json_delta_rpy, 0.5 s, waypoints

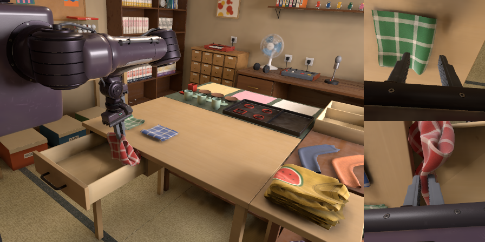R 443 46 840, 18 0 -98, -98 0 -18, 12. L 624 267 858, 7 -7 -100, -3 100 -7, 46. Base. Camera -197 -714 1332, 75 54 -39, 60 -80 6

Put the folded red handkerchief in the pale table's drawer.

{"right": {"position": {"x": 0.8, "y": 1.0, "z": -28.6}, "rotation": {"roll": 0.1, "pitch": -0.6, "yaw": 0.1}, "grip": 0.06}, "left": {"position": {"x": -0.4, "y": -0.2, "z": 0.2}}, "base": {"forward": 0.4, "left": -0.3, "turn_left": 0.0}}
